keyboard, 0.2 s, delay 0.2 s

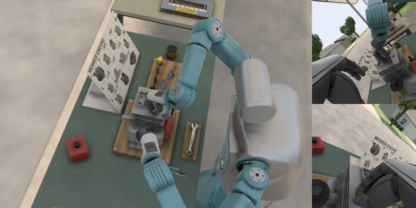R 93 1152 798, 0 100 0, -73 0 69, 6, tips 14 36 124, 21 56 125, 4 58 126. L 62 1042 565, -8 94 33, 22 34 -91, 82, tips 15 2 125, 21 -96 126, 4 -96 125. Base. Camera 2169, 7 81 58, 100 -9 0

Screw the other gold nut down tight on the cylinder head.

R> w1 e23 x6
